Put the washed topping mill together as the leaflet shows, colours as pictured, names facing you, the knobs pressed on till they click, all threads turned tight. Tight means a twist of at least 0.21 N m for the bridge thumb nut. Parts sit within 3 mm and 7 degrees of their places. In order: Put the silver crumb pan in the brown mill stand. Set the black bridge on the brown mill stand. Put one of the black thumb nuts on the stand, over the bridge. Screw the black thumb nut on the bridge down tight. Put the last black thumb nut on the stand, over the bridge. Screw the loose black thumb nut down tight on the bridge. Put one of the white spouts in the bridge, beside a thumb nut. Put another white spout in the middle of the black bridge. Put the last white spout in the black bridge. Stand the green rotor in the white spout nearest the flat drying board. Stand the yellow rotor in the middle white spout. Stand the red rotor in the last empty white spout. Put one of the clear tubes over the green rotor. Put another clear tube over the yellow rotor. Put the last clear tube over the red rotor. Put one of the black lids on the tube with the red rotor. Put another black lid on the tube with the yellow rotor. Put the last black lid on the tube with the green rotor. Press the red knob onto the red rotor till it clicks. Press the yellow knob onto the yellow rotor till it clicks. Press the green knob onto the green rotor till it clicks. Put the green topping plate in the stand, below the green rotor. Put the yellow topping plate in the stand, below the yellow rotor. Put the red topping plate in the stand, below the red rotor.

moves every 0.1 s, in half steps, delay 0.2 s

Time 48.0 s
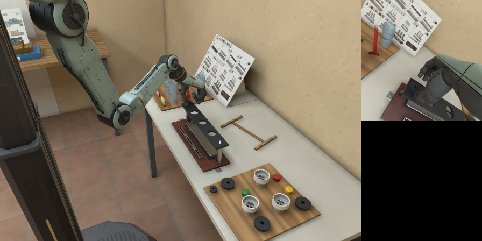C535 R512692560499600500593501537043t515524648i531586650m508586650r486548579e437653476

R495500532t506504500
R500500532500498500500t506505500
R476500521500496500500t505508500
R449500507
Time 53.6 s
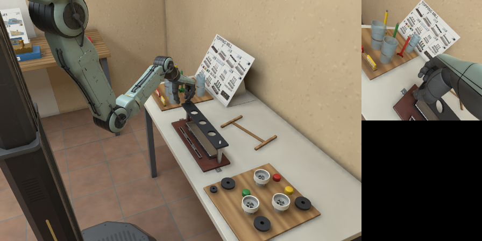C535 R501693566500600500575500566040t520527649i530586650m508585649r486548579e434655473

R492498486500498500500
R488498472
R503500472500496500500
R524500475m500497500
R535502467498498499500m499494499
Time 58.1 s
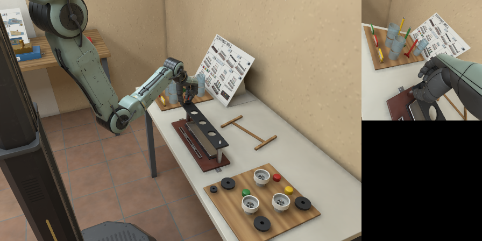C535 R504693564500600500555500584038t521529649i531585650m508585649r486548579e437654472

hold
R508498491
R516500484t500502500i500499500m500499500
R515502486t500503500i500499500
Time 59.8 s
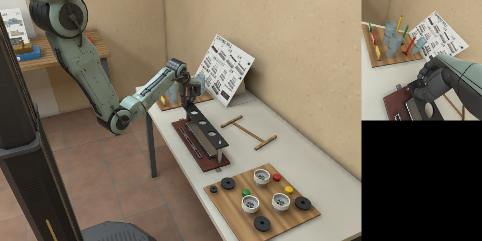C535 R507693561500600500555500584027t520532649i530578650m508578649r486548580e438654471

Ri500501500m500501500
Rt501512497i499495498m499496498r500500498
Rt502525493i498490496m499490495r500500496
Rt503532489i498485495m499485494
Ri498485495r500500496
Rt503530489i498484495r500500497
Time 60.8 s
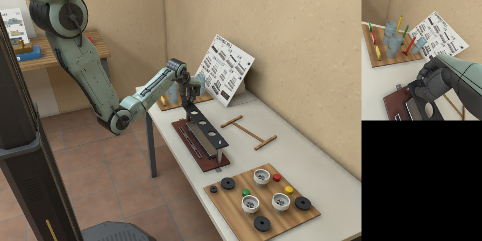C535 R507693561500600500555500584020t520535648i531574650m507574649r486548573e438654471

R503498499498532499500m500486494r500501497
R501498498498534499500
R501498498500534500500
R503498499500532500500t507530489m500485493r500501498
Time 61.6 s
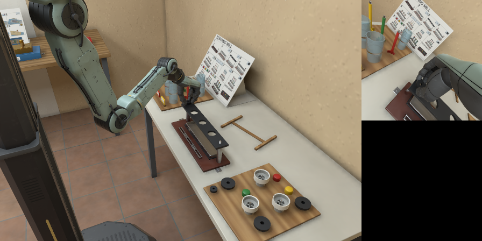C535 R507693561500600501581500558020t516535648i531572649m508575650r486551567e435655472

Rt509530489r500501500
R502498497500504500500
R504498498500514500500
R504498498500526500500
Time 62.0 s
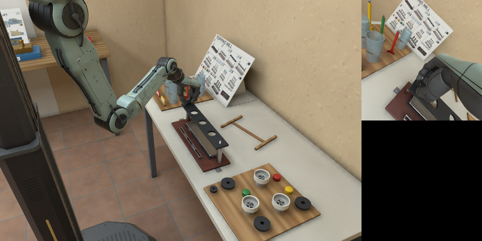C535 R507693561500600500582500558020t516535648i531572649m508575650r486551567e435654472

R504498498500532500500
R504498498500532500500t510531489
R502498497500532500500
R502498497499534502500
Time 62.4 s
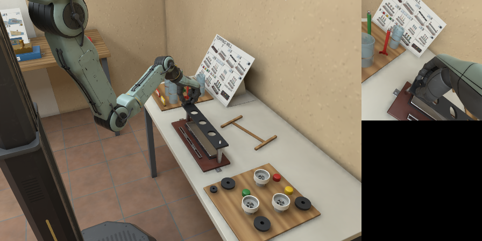C535 R507693561500600501591499542020t516535648i531572649m509575649r486552567e435654474

R502498497497534501500
R502498497498534499500
R502498497498534499500t513531489m499484493
R502498497499534502500
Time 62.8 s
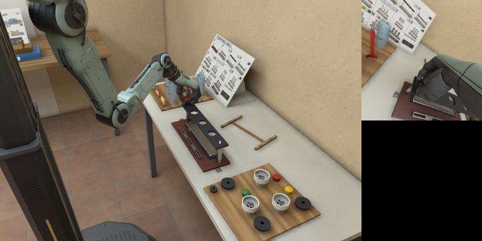C535 R507693561500600500598500519020t515535648i532572649m508575649r486552567e435653477

R502498497499534502500
R502498497500532500500t516531489
R502498497498520499500
R501498498497508501500
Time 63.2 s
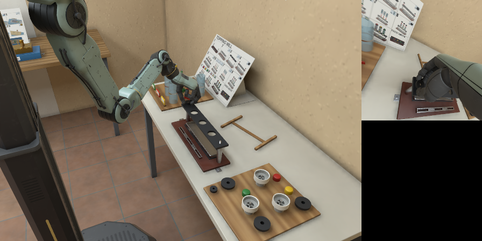C535 R507693561500600501600500498020t514535648i532572649m509575649r486552567e437652482

Rt517532488i496485494
hold
Rt510525492i497488496m498489495
Rt501509498i499496499m499496499
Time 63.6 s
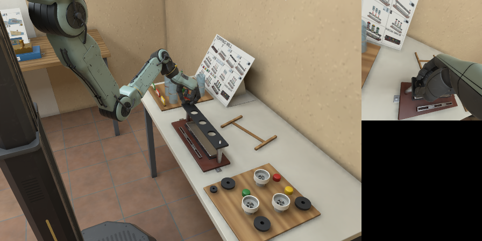C535 R507693561500600500599500490020t520534648i531572649m509574649r486552567e437651485

Rt496500500i501500500m501500500
Rt497500500i501501500m501501500
Rt498500500i500501500
Rt499500499i500502500m500501499
Rt499498499i500503500m500503500
Rt500496499i500508500m500507500r500498503
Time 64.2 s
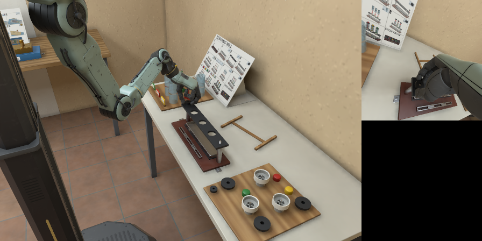C535 R507693561500600500599500489024t517532649i532574650m509575650r486552567e437651485

Rt501496500i499507500r500497507
Rt502499500m499504500r500497509
Rr500498508
Rt502502500r500500505
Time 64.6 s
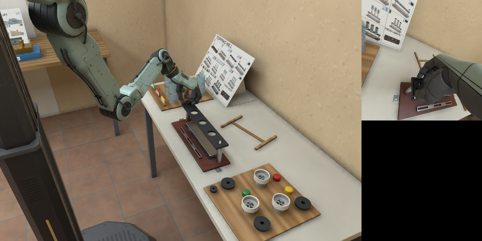C535 R507693561500600500599500489035t517528648i532582650m509582650r486549572e437651485

Rr500500503
Rt501501501r500500502
hold
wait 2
R502500501
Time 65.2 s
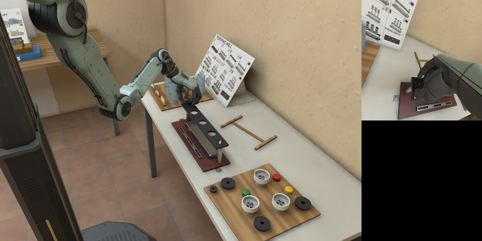C535 R507693561500600500599500489033t519530649i531582650m508582650r486548579e437651485

R502502501
hold
hold
hold
R500478500t500498500i500502500m500502500
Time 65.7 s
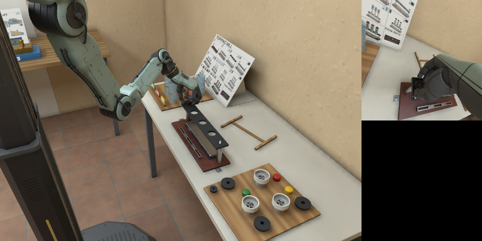C535 R508693561500600500599500489033t519530649i531582650m508582650r486548579e437650485

R501458494i500501500
R505450473500506500500m500501500
R509456445500510500500
R516474421500514500500
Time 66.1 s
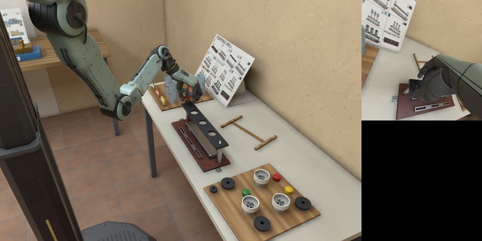C535 R508688561500600500599500489036t519529649i531584650m508584650r486548579e438650485

R519492404498516499500
R520504398498518499500
R518510397498518499500
R517512399498518499500
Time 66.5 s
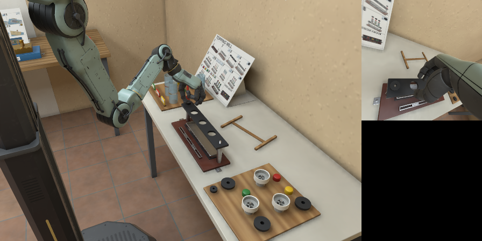C535 R511682545501600500598499480037t519528649i531583650m508584650r486548579e436653478

R519512400498518499500
R520512398497518498500
R520512398497518498500
R519514400498518499500
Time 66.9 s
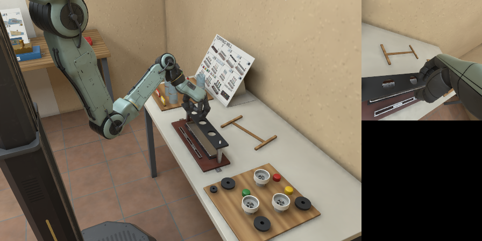C535 R515685520501600500594499465037t519528649i531583650m508584650r486548579e432656466

R516514401498518499500
R517512399498518496500
R519512400498518496500
R519512400497518498500
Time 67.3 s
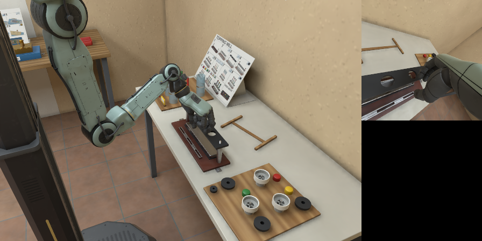C535 R519688497502600499588498453037t519528649i531583650m508584650r486548579e427657457

R519512400498516499500
R519512400498516499500
R517516399497518498500
R518522402498518496500
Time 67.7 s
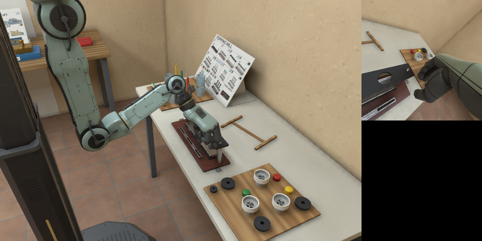C535 R523690475502600499581498442037t519528649i531583650m508584650r486548579e422658452

R519530404498518496500
R517544412497516498500
R514556425497512498500
R509564452498508499500
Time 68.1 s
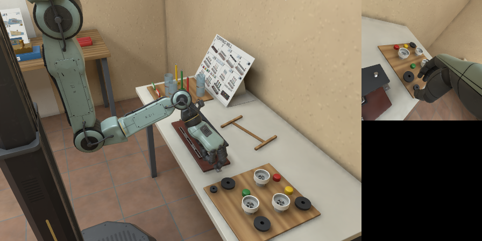C535 R527695456503600498574496433037t519528649i531583650m508584650r486548579e419658451

R505564475498506499500
R503550490
R501536498
R499518502
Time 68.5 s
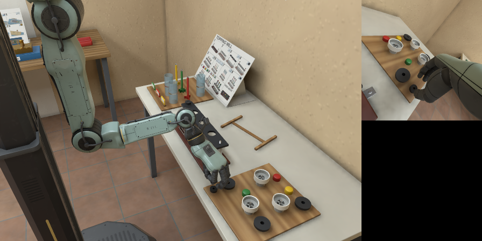C535 R529709444503600497569496428037t519528649i531583650m508584650r486548580e419658451

hold
R500500500
hold
hold
hold
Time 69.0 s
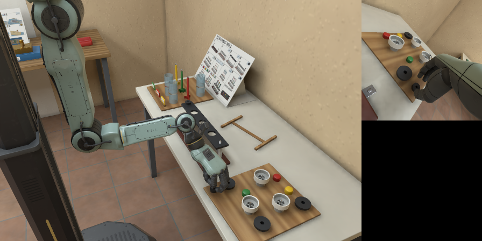C535 R529713444503600497569495428037t519528649i531583650m508584650r486548579e418658451

hold
R498516499
R497530498t500503500i500499500m500499500
R497532498t500506500i500495500m500496500
R498524499t500506500m500496500
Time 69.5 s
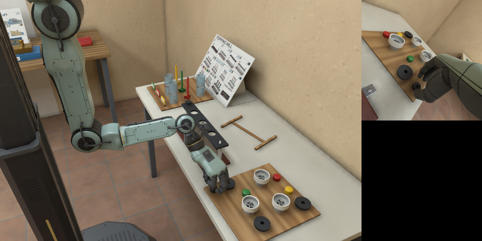C535 R529715444503600496569495428037t519528649i531583650m508584650r486548579e418658451

R500514500t500506500i500495500m500496500
Rt500505500i500495500m500496500
Rt500505499i500495500m500496500
Rt500501499i499500500m500496500
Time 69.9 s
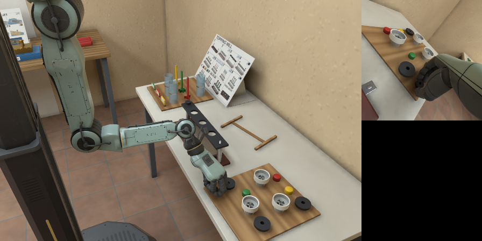C535 R529719444503600497569495428026t519534649i531578650m508579650r486548579e418658451

Rm500496500
Rm500499500
Rt501506499i500495499
Rt501510498i500493499m500499499r500500497
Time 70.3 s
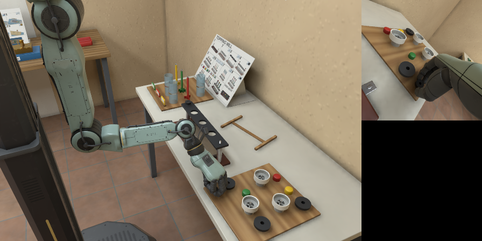C535 R529719444503600497569495428024t519534649i531578650m508575650r486548579e418658451

Rt501511498m500497499r500500496
hold
Rm500497499r500500497
Ri499494498r500500497
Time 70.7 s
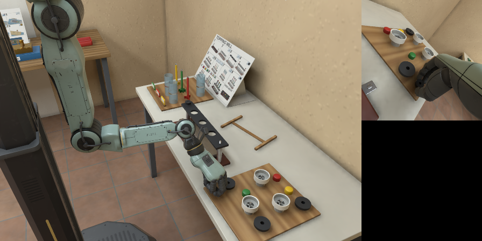C535 R529719444503600497569495428022t519535648i531577650m508575650r486548576e418658451

Rr500500497
Rr500501497
Rr500501497
R499500502
R499482502r500501497
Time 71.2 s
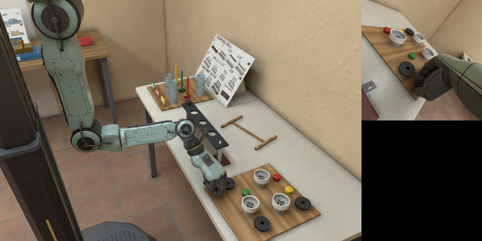C535 R529719444503600497569495428022t519535649i531577650m508575650r486549572e418658451

R499460502500498500500
R503442511500490500500
R506434522500482500500r500502498
R507438532500474500500
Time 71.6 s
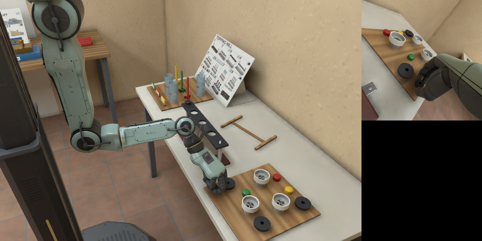C535 R529715444503600497569495428022t518535649i531577650m508575650r486550569e417658451

R508446537500468500500
R511456541500464500500
R511462541500464500500
R511466541500466500500
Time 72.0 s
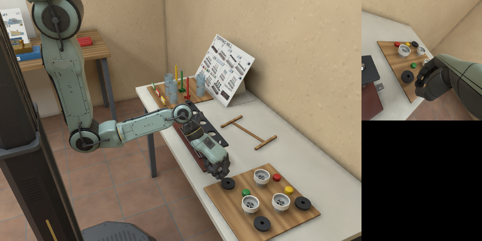C535 R530702450504600497581495442022t518535649i531577650m508575650r486552567e417658451

R511468541502466501500
R511470541502466501500
R509472540501466498500
R511472541501464498500
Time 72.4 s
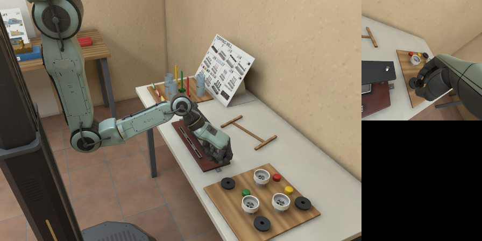C535 R532695459505600497593495463022t518535649i531577650m508575650r486552567e418658451

R511472541502464501500
R511474541502466501500
R509474540502466501500
R511474541502466501500
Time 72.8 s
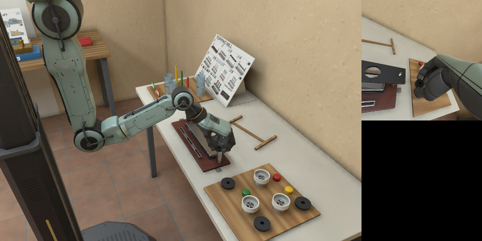C535 R534688468505600499599494489022t518535649i531577650m508575650r486552567e421658451

R509478540502466501500
R510484538502466501500
R511492537500468500500
R508510530501476498500
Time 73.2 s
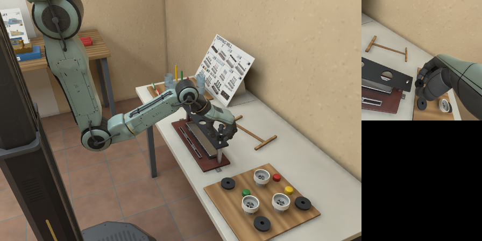C535 R537682478505600500598495518022t518535649i531577650m508575650r486552567e427658452

R504530521503484499500
R501536510502492501500
R499530502
R500516500
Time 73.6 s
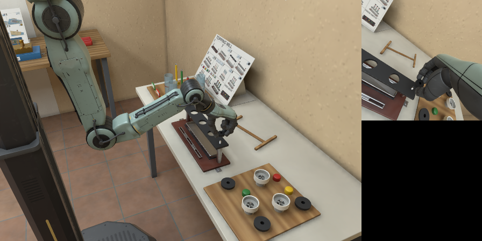C535 R539684485505600501593495537022t518535649i531577650m508575650r486552567e430657453

hold
R500500500
hold
hold
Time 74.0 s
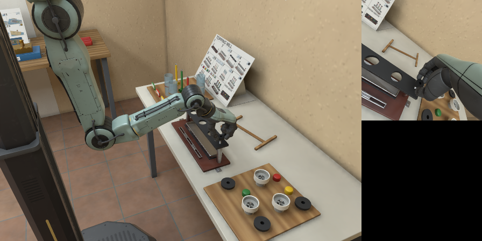C535 R539688485505600502593495538022t518535649i531577650m508575650r486552567e429657453

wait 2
R498500499
R498504496
R497508494
R498508496t503509498m500496498
R500508500
R502510501
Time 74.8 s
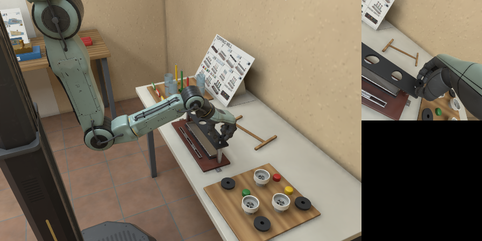C535 R538689484505600502593495538022t518535649i531577650m508575650r486552567e428658453

R500510500
R500510500
R500508500
hold
